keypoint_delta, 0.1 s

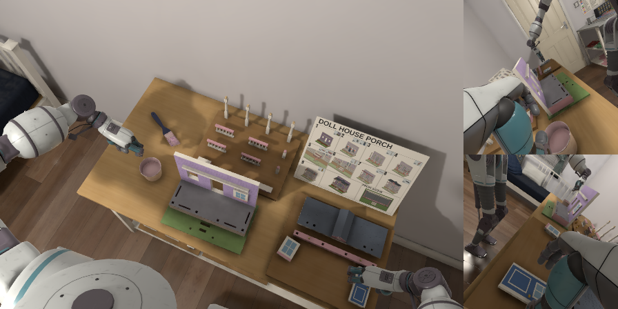R 466 1357 175, -2 100 2, -90 -3 43, 76, tips 22 10 153, 34 106 155, 9 106 155. L -381 1266 643, 24 97 -10, -90 26 36, 19, tips 24 -30 133, 26 -86 135, 9 -54 93. Base. Camera 1441, 0 89 45, 100 0 0

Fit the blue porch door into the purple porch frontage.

R501502500495500498504501494t500500500i500500500m500499500 L499500500497501502505499499t500500500i500500500m500500500 B500500500
